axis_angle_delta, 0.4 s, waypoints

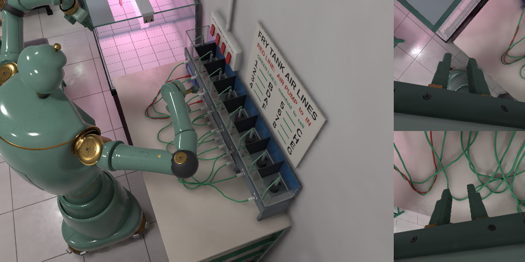R 445 -272 215, 25 12 -96, -8 -99 -14, 26. L 434 237 383, 35 0 -94, 1 -100 0, 26. Base. Camera -122 -835 1351, 41 33 -85, 65 -76 2

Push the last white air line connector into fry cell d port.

right position: -7.9 3.2 3.5; rotation: 0.21 0.52 0.82 23.6
left position: 0.0 0.0 0.0; rotation: 0.91 -0.24 0.33 0.1
base: 0.0 0.0 0.0
